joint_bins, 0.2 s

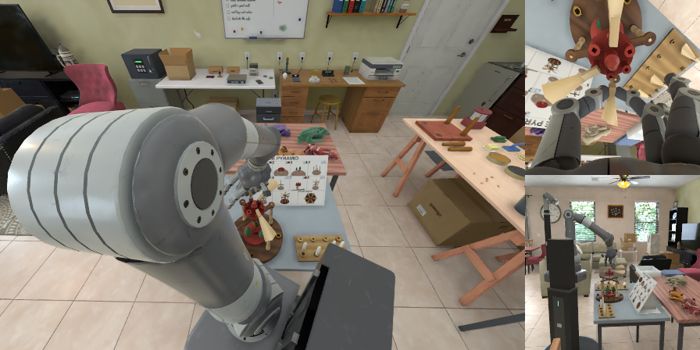R joints -68 13 -138 135 12 58 -156, 260 -310 301, 24 -7 -97, 58 81 9, 5, tips 0 -16 175, 30 95 176, 0 12 177, -30 96 176. Torso joints 750. Base. Head -61 44. Camera -20 85 863, 35 -62 -70, -87 -49 0

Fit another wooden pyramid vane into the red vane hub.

140 131 137 130 134 127 121 0 128 128 128 128 128 128 128 128 128 128 128 128 128 128 128 128 128 128
